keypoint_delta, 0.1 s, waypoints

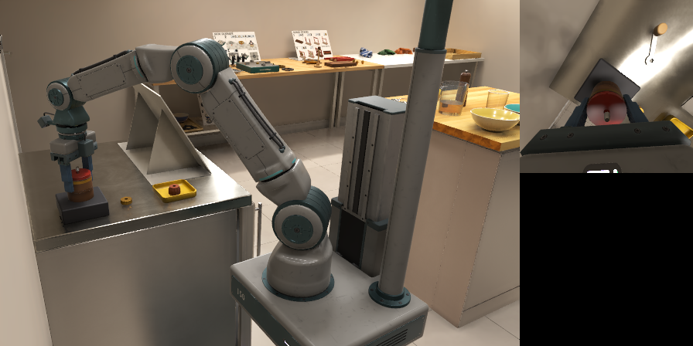R -441 466 1033, -1 100 1, 32 0 95, 61. Base. Camera 552, 1 38 92, 100 -3 0

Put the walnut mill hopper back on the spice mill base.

R499502500503500511498500491 B500500500
